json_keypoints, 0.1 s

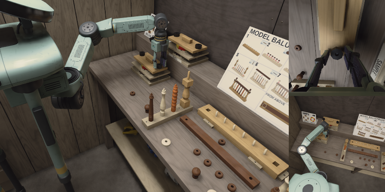R 770 111 120, 0 0 -100, 100 6 0, 44. Base. Camera 113 -821 763, 41 68 -61, 86 -51 0
{"arm": {"points": [769.8, 111.2, 240.0, 737.5, 109.3, 120.1, 801.8, 113.1, 120.0]}, "base": [0.0, 0.0, 0.000]}

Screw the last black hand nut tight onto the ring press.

{"arm": {"points": [769.7, 111.2, 240.0, 740.9, 96.6, 120.1, 798.4, 125.8, 120.0]}, "base": [-0.2, -0.2, 0.000]}
